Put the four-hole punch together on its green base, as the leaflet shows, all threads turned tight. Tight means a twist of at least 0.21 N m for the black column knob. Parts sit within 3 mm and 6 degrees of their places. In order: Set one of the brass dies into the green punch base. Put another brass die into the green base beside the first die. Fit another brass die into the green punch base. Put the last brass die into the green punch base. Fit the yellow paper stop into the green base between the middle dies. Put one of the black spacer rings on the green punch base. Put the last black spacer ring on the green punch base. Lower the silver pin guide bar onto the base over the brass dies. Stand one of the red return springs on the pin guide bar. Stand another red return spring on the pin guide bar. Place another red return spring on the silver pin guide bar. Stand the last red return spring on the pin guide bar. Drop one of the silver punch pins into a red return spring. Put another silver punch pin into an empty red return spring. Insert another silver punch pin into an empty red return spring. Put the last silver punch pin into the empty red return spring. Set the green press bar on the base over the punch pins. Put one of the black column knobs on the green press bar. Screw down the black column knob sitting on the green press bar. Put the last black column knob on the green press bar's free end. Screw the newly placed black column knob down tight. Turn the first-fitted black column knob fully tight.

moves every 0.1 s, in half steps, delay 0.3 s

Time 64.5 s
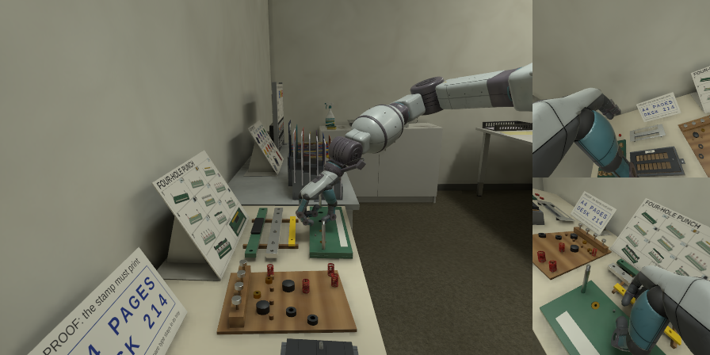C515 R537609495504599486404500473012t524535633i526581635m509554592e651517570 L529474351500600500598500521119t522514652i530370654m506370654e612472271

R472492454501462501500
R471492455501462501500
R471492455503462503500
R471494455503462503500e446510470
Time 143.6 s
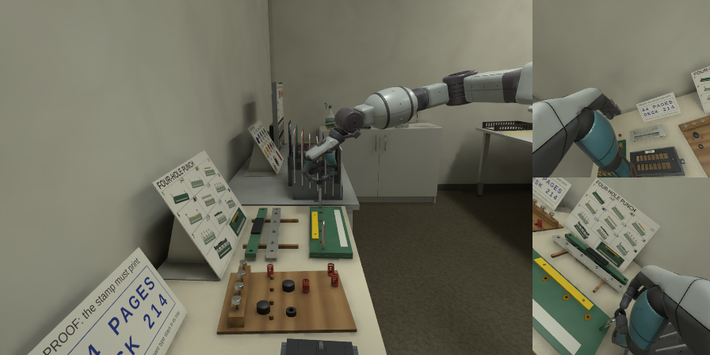C515 R547591554500600500400500494005t524538634i527573636m508555583e683512576 L529474351500600500598500521119t522514652i530370654m506370654e611472271

R503504497
R503506497
R501506499
R500508500
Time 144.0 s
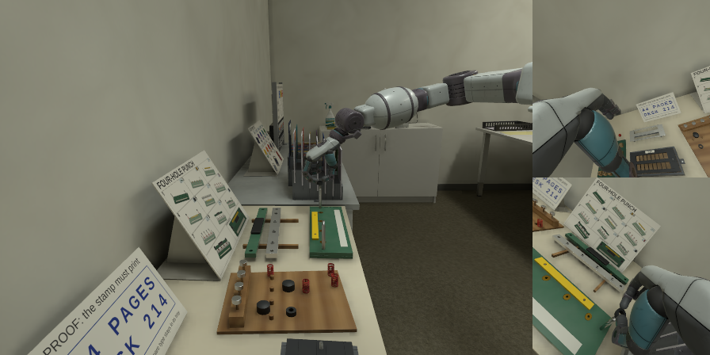C515 R548591554500600500400500494005t524538634i527573636m508555583e683512576 L529474352500600500598500521119t522514652i530370654m506370654e611472271

R500508500
R500508500
R500508500
R500508500
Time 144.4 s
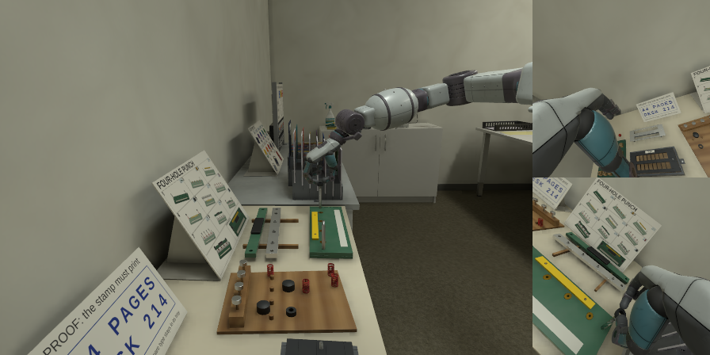C515 R548593553500600500400500494005t524538634i527573636m508555583e683511576 L529474352500600500598500521119t522514652i530370654m506370654e611472271

R500510500
R500512500
R500512500
R500512500
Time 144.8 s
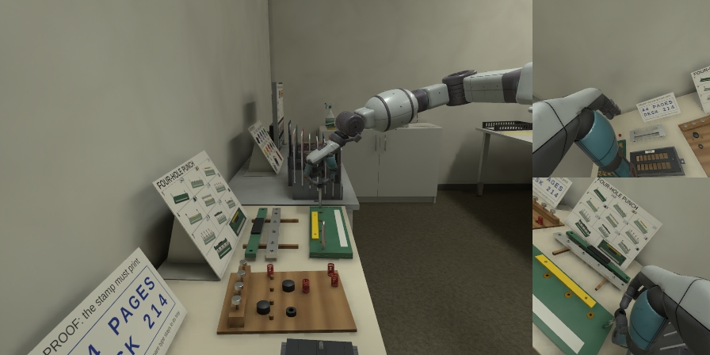C515 R548594553500600500400500494005t524538634i527573636m508555583e682511576 L529474352500600500598500521119t522514652i530370654m506370654e611472271

R500512500
R500512500
R499510499
R500510500
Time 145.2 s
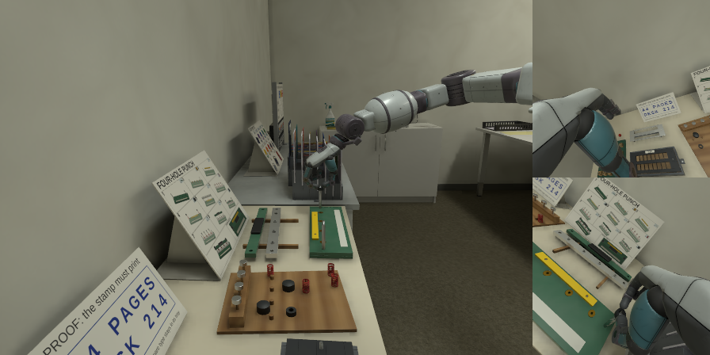C515 R548597553500600500400500494005t524538634i527573636m508555583e682511576 L529474352500600500598500521119t522514652i530370654m506370654e611472271

R500510500
R500508500
hold
hold
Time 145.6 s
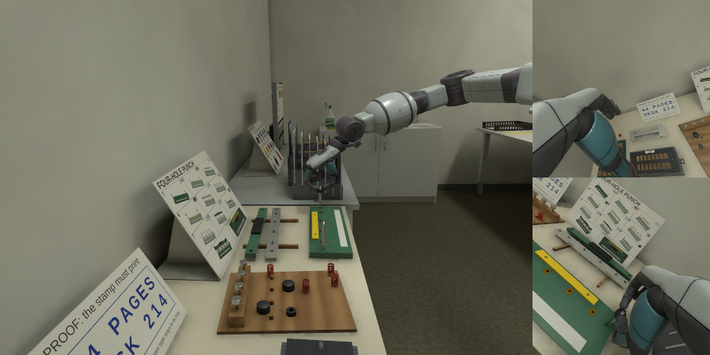C515 R548599553500600500400500494005t524538634i527573636m508555583e681511576 L529474352500600500598500521119t522514652i530370654m506370654e611472271

hold
R500514500
R500528500
R500534500
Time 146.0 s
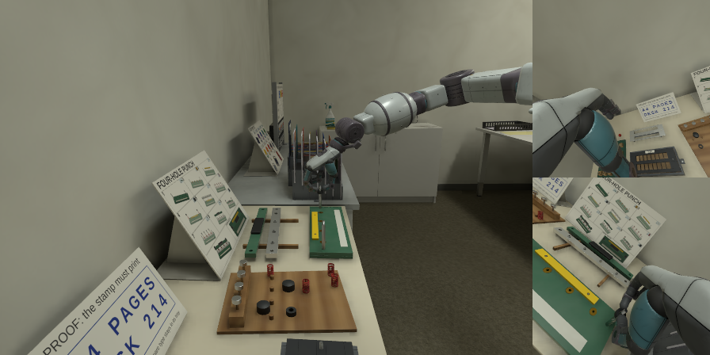C515 R548600553500600500400500494005t524538634i527573636m508555583e681511575 L529474352500600500598500521119t522514652i530370654m506370654e611472271

R500532500
R499532499
R499532499
R499530499
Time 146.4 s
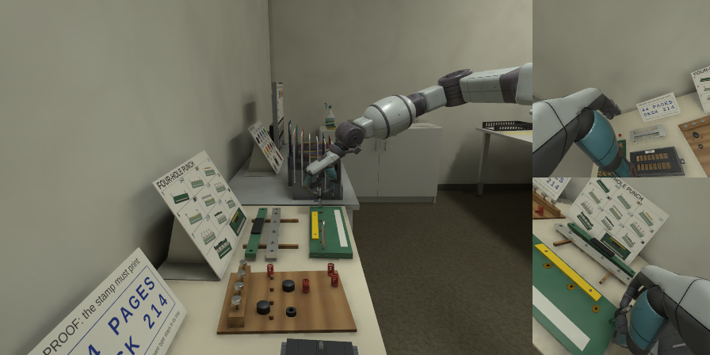C515 R548605553500600500400500494005t524538634i527573636m508555583e679511575 L529474352500600500598500521119t522514652i530370654m506370654e611472271

R500530500
R500524500
R500516500
R500508500
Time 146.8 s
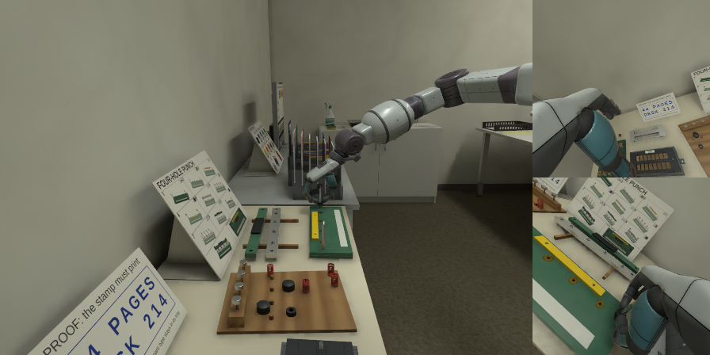C515 R548612553500600500400500494005t524538634i527573636m508555583e677511575 L529474352500600500598500521119t522514652i530370654m506370654e611472271

hold
hold
hold
Rt501503499
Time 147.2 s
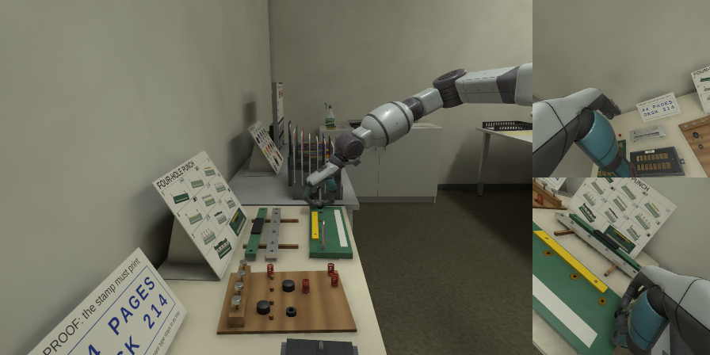C515 R548615553500600500400500494005t524538634i527573636m508555583e675512575 L529474352500600500598500521119t522514652i530370654m506370654e611472271

Rt500501500i500499500
Rt500499500i500501500
hold
Rt500498500i500502500
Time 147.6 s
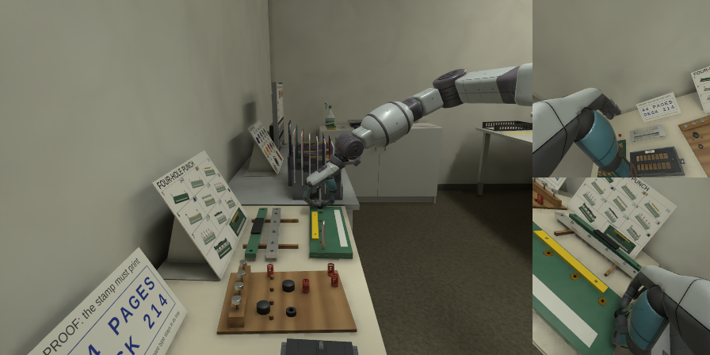C515 R548615553500600500400500494005t524538634i527573636m508555583e675512575 L529474352500600500598500521119t522514652i530370654m506370654e611472271

Rt500497500i499505500m500500502
Rt500498500i499505500m500499506
Rt500500499i499504499m500500507
Rt500502499m500500506
Rt500502500m500500504
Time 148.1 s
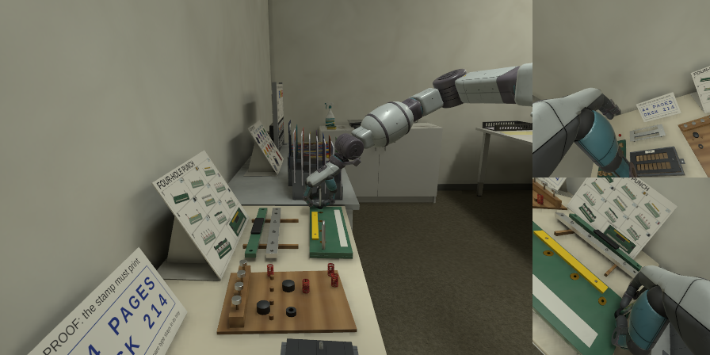C515 R548615553500600500400500494008t524536634i527575636m508555584e675512575 L529474352500600500598500521119t522514652i530370654m506370654e611472271

hold
hold
R500480500t500496500i499504500
R500456500t500495500i499505500
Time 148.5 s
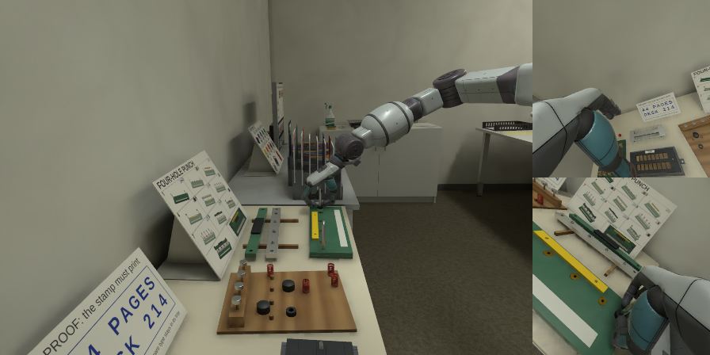C515 R548615553500600500400500494009t524537633i526579635m508554592e675512575 L529474352500600500598500521119t522514652i530370654m506370654e611472271

R500430500e528502499
R500418494500498500500t500498500e530504501
R491424461500494500500
R483444428501490499500
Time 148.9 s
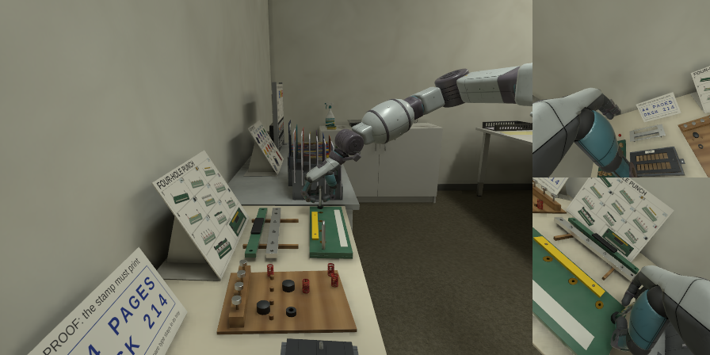C515 R548609553500600500400500494014t524534633i526583635m508554592e677511575 L529474352500600500598500521119t522514652i530370654m506370654e611472271

R474466403501486499500
R471480395499482499500
R471488389499482499500
R474490389500484500500
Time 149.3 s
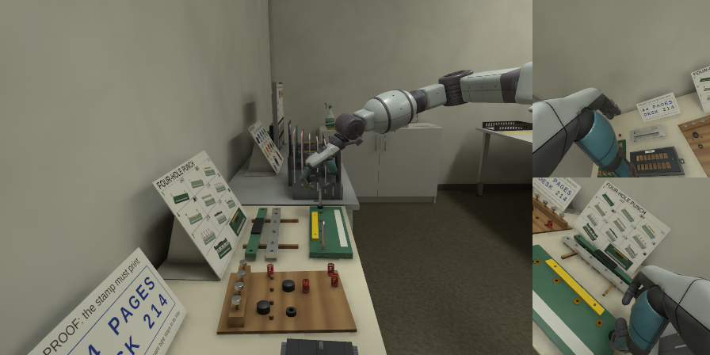C515 R545595543500600501401500489016t524533633i525584635m508554592e679511575 L529474352500600499598500521119t522514652i530370654m506370654e612472271

R474490389500484500500
R474492392500482500500
R472494390500482500500e426488485
R472496390499484501500e423486479
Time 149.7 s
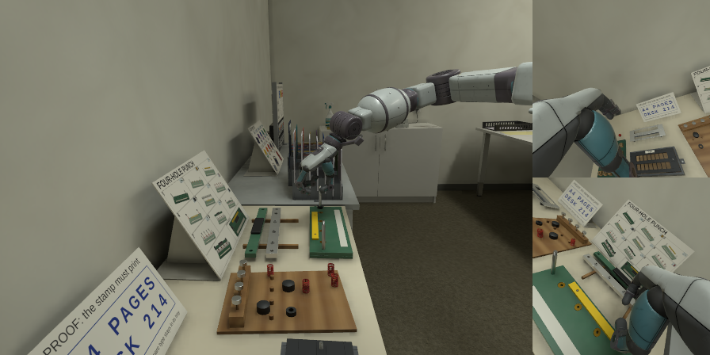C515 R539592520500600501403500477016t524533633i525584635m508554592e667510574 L529474352500600499598500521119t522514652i530370654m506370654e611472271

R471496389499484501500
R474500389499482499500
R472500390500482500500
R472500390500484500500e413490461
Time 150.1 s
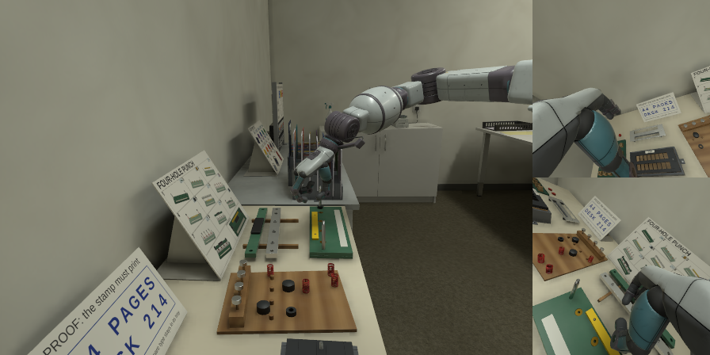C515 R533591497500600500406500465016t524533633i525584635m508554592e651508571 L529474352500600499598500521119t522514652i530370654m506370654e612472271

R474502392499484501500e413488455
R472500390499484501500
R472502390500482500500
R474506389500482500500
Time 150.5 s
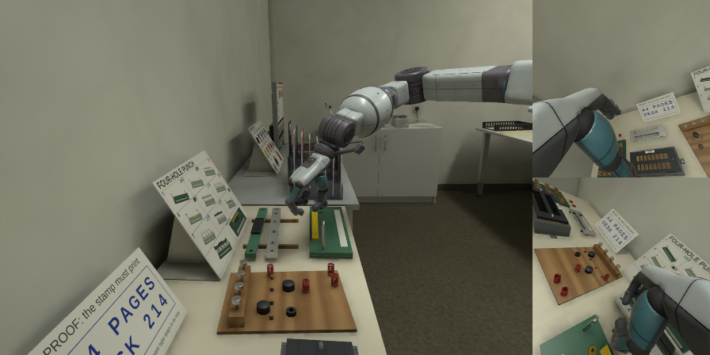C515 R527591474500600501412501453016t524533633i525584635m508554592e633507563 L529474352500600499598500521119t522514652i530370654m506370654e611472271

R474510392499484501500e419500437
R474510392499484501500e424500435
R472510390499484501500e425502431
R475520390500484500500e425512425
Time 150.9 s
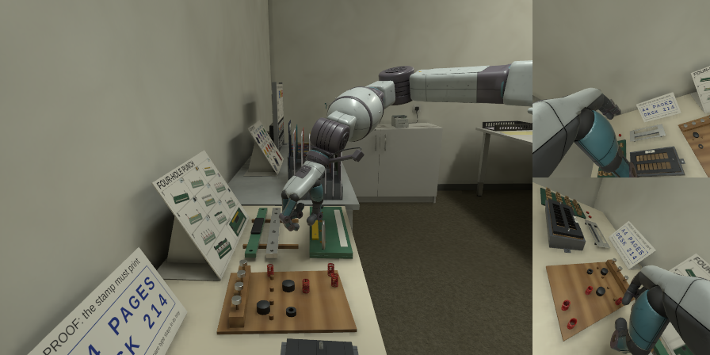C515 R521592451500600501418501443016t524533633i525584635m508554592e614506552 L529474352500600499598500521119t522514652i530370654m506370654e611472272

R471518392499484501500e431510425
R474526394499484501500e435512421
R477536400499484501500
R477542411499486501500
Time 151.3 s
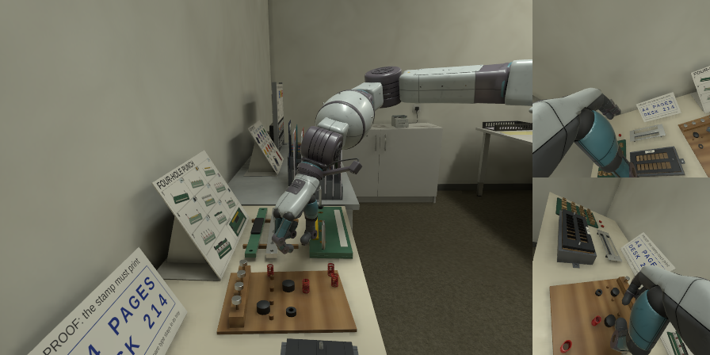C515 R515595428500600501425501433016t524533633i525584635m508554592e598507538 L529474352500600499598500521119t522514652i530370654m506370654e612472271

R488552444500492500500
R492544473499496501500
R497528494
hold
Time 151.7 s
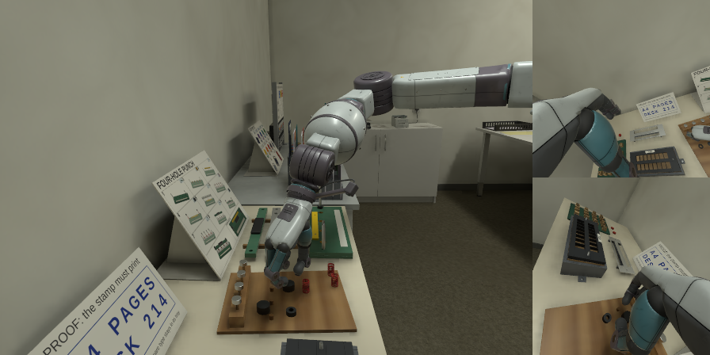C515 R510603408501600500433501426016t524533633i525584635m508554592e585511521 L529474351500600499598500521119t522514652i530370654m506370654e612472271

hold
hold
R501518501e499500499
R500534503
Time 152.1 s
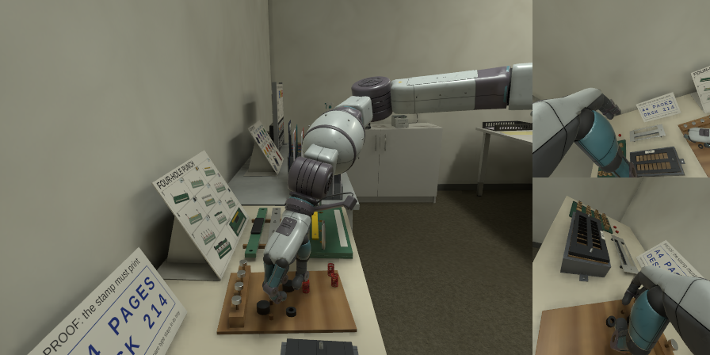C515 R509608406500600500434500425016t524533633i525584635m508554592e583515517 L529474352500600499598500521119t522514652i530370654m506370654e612472271

R500544503
R499540501
R500534500
R500524500
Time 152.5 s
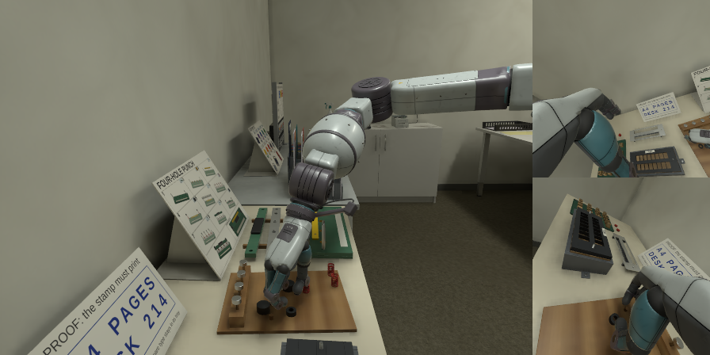C515 R510611406500600500434500425016t524533633i525584635m508554592e583515517 L529474351500600500598500521119t522514652i530370654m506370654e611472271

R500512500
R500504500
hold
Rt500502500i500498500
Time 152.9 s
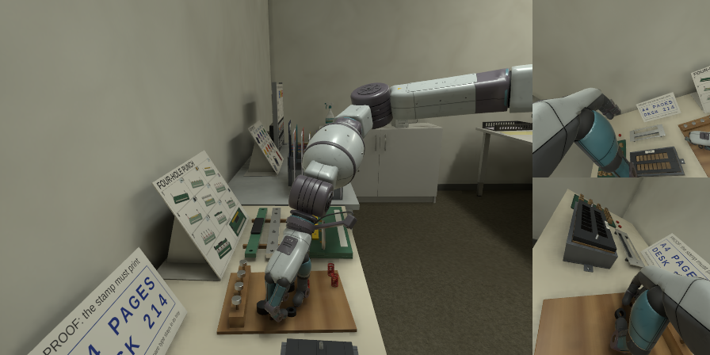C515 R509619406500600500434500425016t524533633i525584635m508554592e582520516 L529474352500600500598500521119t522514652i530370654m506370654e611472271

Rt500505500i501495500
hold
Ri501495500
Ri500495500
Rt500501500i500495500
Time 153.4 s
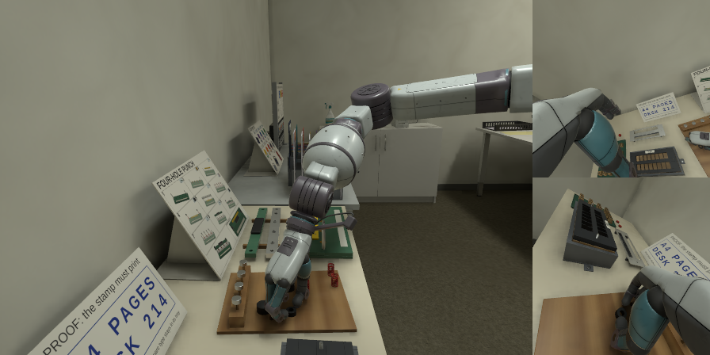C515 R510619406500600500434500425011t524536633i526581635m508554592e582520516 L529474352500600500598500521119t522514652i530370654m506370654e611472271

Rt500502500i500495500
Rt500503500i501495500
Rt500504500i501495500
Rt500501499i500499499
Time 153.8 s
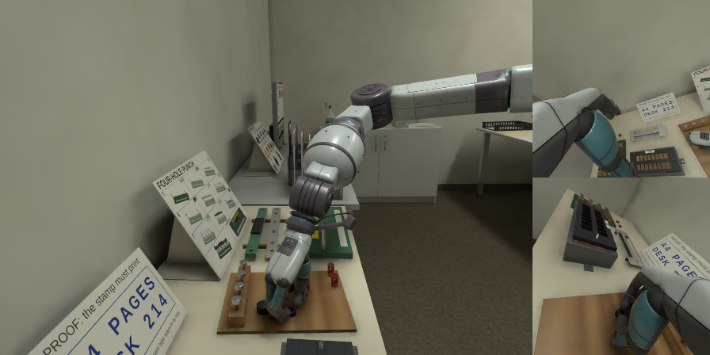C515 R510619406500600500434500425006t524538633i527575635m508554592e582520516 L529474352500600500598500521119t522514652i530370654m506370654e611472271

Rt500502498i500498498m500500497
Rm500500496
Rt501504499i501496499
Rm500500496
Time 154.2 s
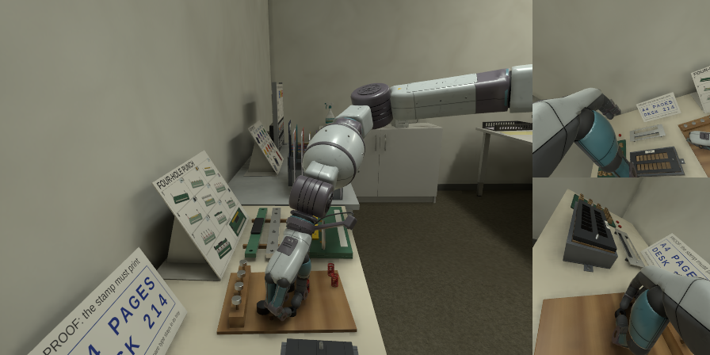C515 R509619406500600500434500425004t524539634i527573636m508554592e582520516 L529474352500600500598500521119t522514652i530370654m506370654e611472271

hold
R501498501m500500496
R503480506500502500500
R506460514500506500500t500504498m500501497e509474520
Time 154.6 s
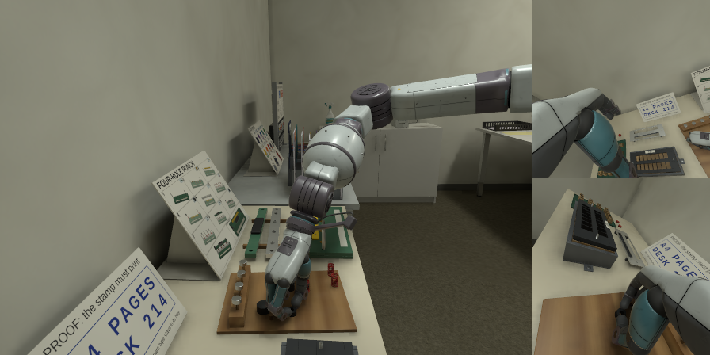C515 R509619406500600500434500425005t524538634i527573636m508554587e582520516 L529474352500600500598500521119t522514652i530370654m506370654e611472271

R516444541500514500500e526464548
R531444569500524500500e544472570
R539446590500530500500e558480584
R543452597501532499500e564484584
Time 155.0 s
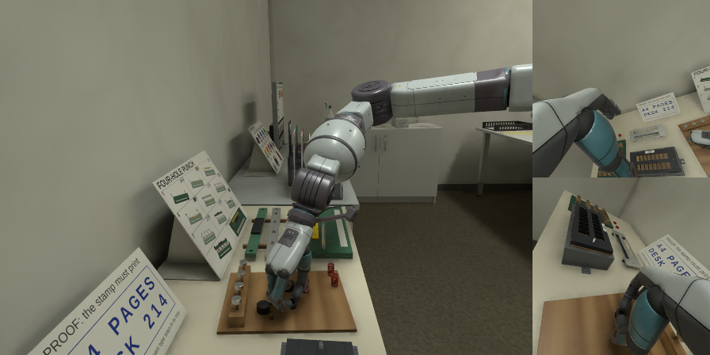C515 R510613408500600500432500427005t524539634i527573636m509555584e583518518 L529474351500600500598500521119t522514652i530370654m506370654e611472271

R543458597501534499500e568488579
R542460595500534500500e572484578
R543462597500534500500
R546466599500534497500
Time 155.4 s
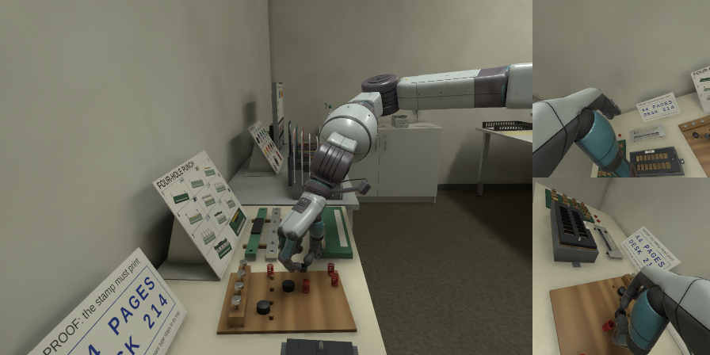C515 R519602427499600500417500444005t524539634i527573636m508555583e595513534 L529474352500600500598500521119t522514652i530370654m506370654e611472271

R543466600500534497500
R543468600501534499500e578490555
R543474600501534499500e579488551
R540480594501532499500e576492545
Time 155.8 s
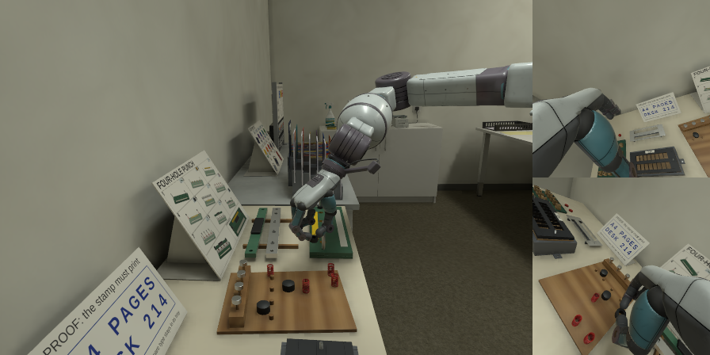C515 R528594447499600499406499466005t524539634i527573636m508555583e611511550 L529474351500600500598500521119t522514652i530370654m506370654e611472271

R531500569503524497500
R519516541503514497500
R506516517501506499500
hold
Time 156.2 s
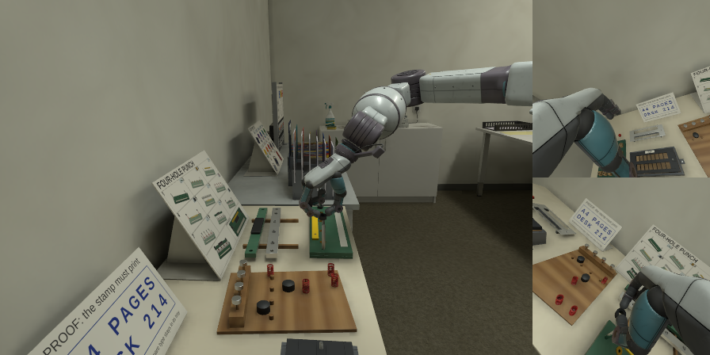C515 R537589467499600499401499489005t524539634i527573636m509555583e629509561 L529474352500600500598500521119t522514652i530370654m506370654e612472271

hold
hold
R500500500
R496502502
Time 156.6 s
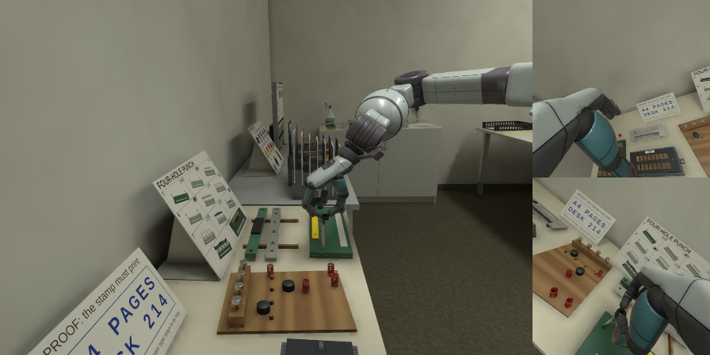C515 R538591471500600500400500494005t524539634i527573636m509555583e633510563 L529474351500600500598500521119t522514652i530370654m506370654e611472271

R493504502
R493506502
R497508500
R500508500
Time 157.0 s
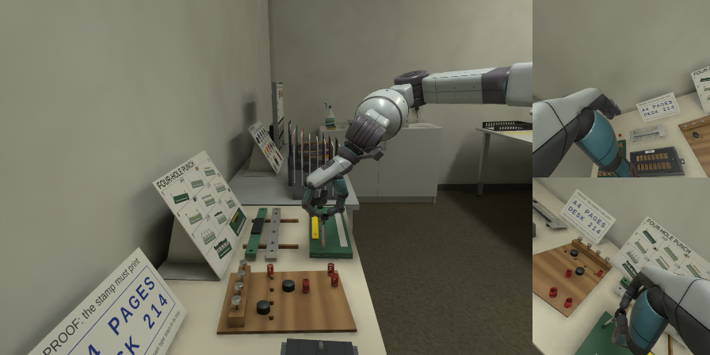C515 R538592471500600500400500494005t524539634i527573636m509555583e632510563 L529474352500600500598500521119t522514652i530370654m506370654e611472271

R500506500
R500508500
R500510500
R500512500
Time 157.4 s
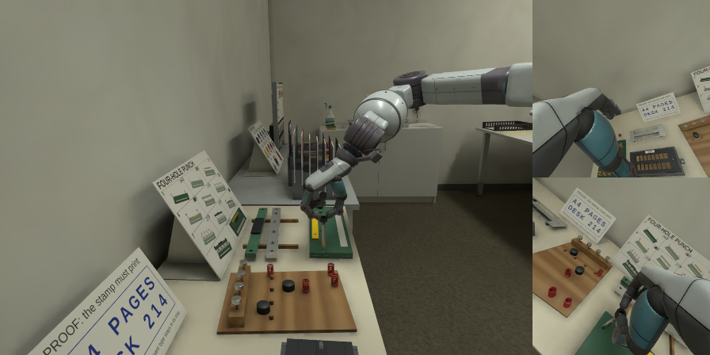C515 R538593471500600500400500494005t524539634i527573636m508555583e632511563 L529474352500600500598500521119t522514652i530370654m506370654e611472271

R500512500
R500512500
R500512500
R500512500
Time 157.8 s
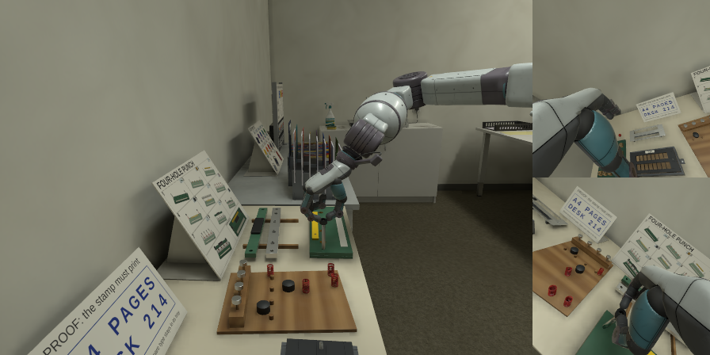C515 R537595471500600500400500493005t524539634i527573636m508555583e631511563 L529474352500600500598500521119t522514652i530370654m506370654e611472271

R500512500
R500512500
R500512500
R500510500
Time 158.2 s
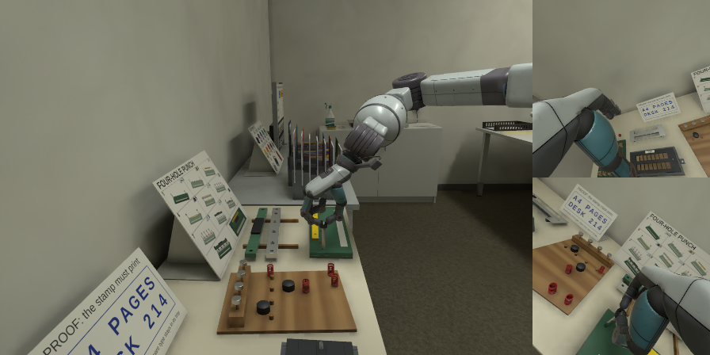C515 R537598471500600500400500494005t524539634i527573636m509555583e631512562 L529474352500600500598500521119t522514652i530370654m506370654e611472271

R499506499
Rt501504499i500496498
hold
R500500500
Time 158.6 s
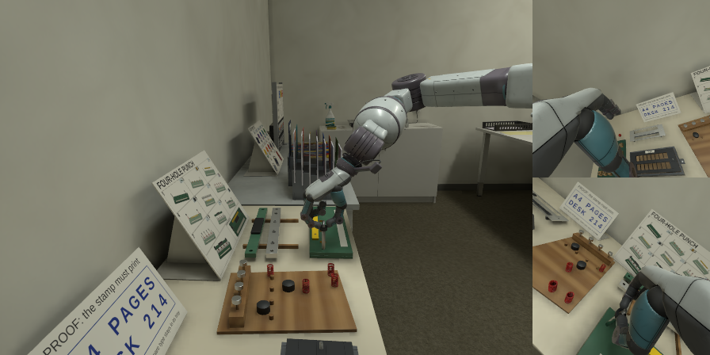C515 R538600471500600500400500494005t524539634i527573636m509555583e631513562 L529474352500600500598500521119t522514652i530370654m506370654e611472271

hold
R500504500
R500514500
R500526500e491502495
